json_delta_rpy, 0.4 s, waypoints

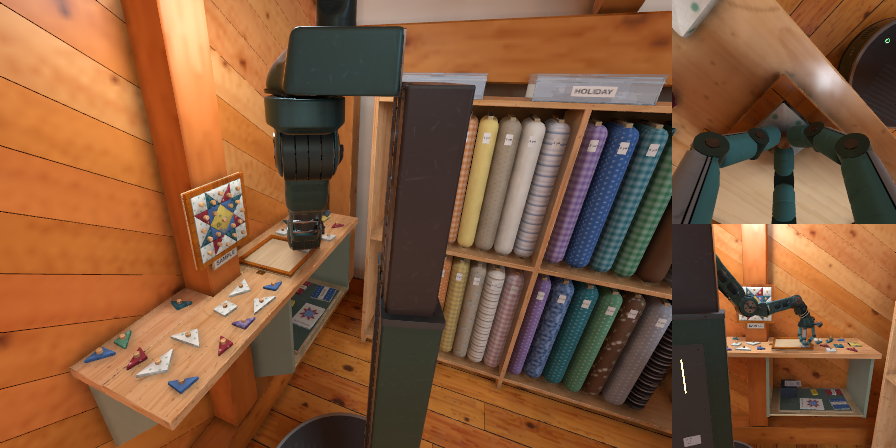R 193 -533 33, 0 0 -100, 7 100 0, 8, tips 0 -13 151, 11 6 151, -10 6 151. Base. Camera -25 555 635, 8 -90 -42, -100 -10 1

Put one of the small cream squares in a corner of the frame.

{"arm": {"position": {"x": 0.0, "y": -0.1, "z": -0.2}, "rotation": {"roll": 0.0, "pitch": 0.0, "yaw": -0.1}, "grip": 0.06, "thumb": {"thumb_x": 0.0, "thumb_y": -1.2, "thumb_z": 0.2}, "index": {"index_x": 1.2, "index_y": 0.6, "index_z": 0.1}, "middle": {"middle_x": -1.2, "middle_y": 0.6, "middle_z": 0.2}}, "base": {"forward": -0.2, "left": 0.0, "turn_left": 0.0}}
